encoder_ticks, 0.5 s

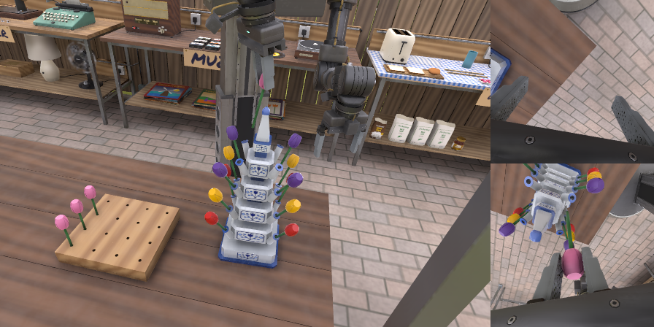R joints 101 29 -99 113 -70 9 76, 480 -134 458, -1 22 -98, -99 -16 -3, 26. L joints 10 -3 -20 104 0 -114 20, 440 125 222, 0 0 -100, 0 100 0, 110. Torso joints 934. Camera 1062 -361 691, -76 26 -59, 27 96 7
3198,2383,920,3336,1248,2152,2911,26,2159,2009,1820,3228,2051,750,2276,110,934

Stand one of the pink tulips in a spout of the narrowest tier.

3291,2084,815,3246,1258,2135,3103,20,2160,2009,1819,3228,2051,748,2277,110,933
